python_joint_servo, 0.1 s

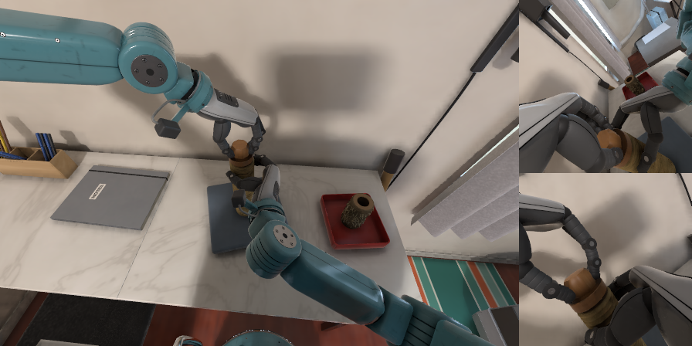R joints 31 8 -65 114 141 71 -42, 485 75 204, 61 74 -29, 77 -64 -1, 46, tips 15 15 124, 21 76 125, 4 77 125. L joints 122 40 -113 112 101 -38 1, 477 72 269, 5 -1 -100, -40 92 -3, 26, tips 17 -26 123, 21 -66 125, 4 -68 125. Torso joints 281. Base. Head 5 50. Camera 155 7 582, 64 5 -77, 8 -100 0
right.servo_j([0.533, 0.131, -1.130, 1.985, 2.454, 1.245, -0.735])
right.gripper.move(0.046)
right.move_thumb(0.015, 0.015, 0.124)
right.move_index(0.021, 0.076, 0.125)
right.move_middle(0.004, 0.077, 0.125)
left.servo_j([2.123, 0.699, -1.969, 1.949, 1.756, -0.670, 0.023])
left.gripper.move(0.026)
left.move_thumb(0.017, -0.026, 0.123)
left.move_index(0.021, -0.066, 0.125)
left.move_middle(0.004, -0.068, 0.125)
torso.move(0.281)
base.move(0.000, 0.000, 0.000)
head.move(0.083, 0.873)

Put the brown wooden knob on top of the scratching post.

right.servo_j([0.534, 0.133, -1.130, 1.986, 2.458, 1.245, -0.732])
right.gripper.move(0.031)
right.move_thumb(0.020, 0.055, 0.111)
right.move_index(0.020, 0.050, 0.118)
right.move_middle(0.004, 0.061, 0.121)
left.servo_j([1.876, 0.706, -1.684, 1.787, 1.972, -0.916, -0.539])
left.gripper.move(0.011)
left.move_thumb(0.015, -0.043, 0.118)
left.move_index(0.020, -0.058, 0.122)
left.move_middle(0.005, -0.058, 0.121)
